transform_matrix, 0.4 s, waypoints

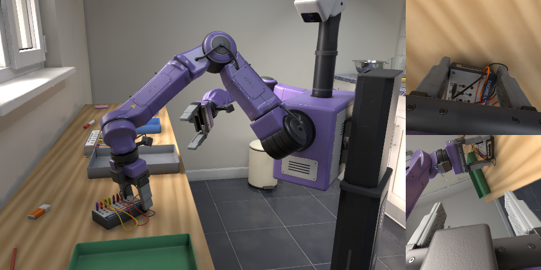R 353 291 161, -16 94 -31, -2 -32 -95, 94. L 355 517 30, -2 -21 -98, -100 9 0, 70. Camera -269 1091 459, 56 -78 -29, -81 -58 0
right matrix: 0.986 -0.016 -0.164 0.353 0.151 -0.317 0.936 0.291 -0.067 -0.948 -0.311 0.161; gripper: 0.094
left matrix: -0.089 -0.996 -0.020 0.355 -0.973 0.091 -0.210 0.517 0.211 0.001 -0.978 0.030; gripper: 0.070

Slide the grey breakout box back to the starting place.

right matrix: 0.986 -0.016 -0.165 0.353 0.151 -0.318 0.936 0.291 -0.067 -0.948 -0.311 0.161
left matrix: 0.303 -0.951 0.064 0.368 -0.931 -0.309 -0.192 0.570 0.202 -0.001 -0.979 0.028; gripper: 0.060
